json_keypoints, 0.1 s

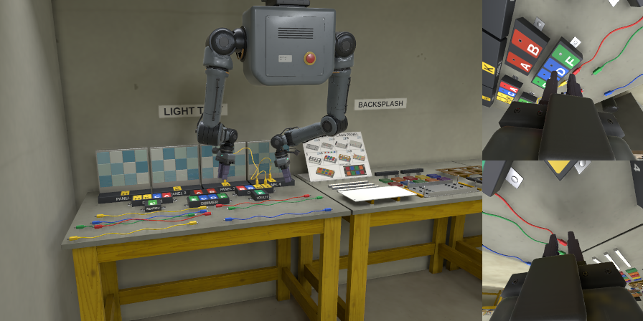R 373 -164 87, -14 -22 -97, 85 -52 0, 22. L 366 188 133, -3 19 -98, -89 -45 -6, 22. Base. Camera -1344 529 595, 95 -24 -21, -25 -97 -2
{"right": {"points": [389.1, -137.6, 203.2, 355.0, -153.5, 87.4, 390.6, -175.4, 87.4]}, "left": {"points": [369.8, 165.7, 251.2, 347.6, 179.0, 132.1, 384.8, 197.9, 134.7]}, "base": [0.0, 0.0, 0.000]}

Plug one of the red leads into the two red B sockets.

{"right": {"points": [376.2, -141.0, 183.9, 337.9, -179.2, 74.8, 376.7, -194.9, 74.7]}, "left": {"points": [348.6, 156.5, 230.2, 318.8, 188.0, 116.3, 358.1, 202.0, 117.6]}}
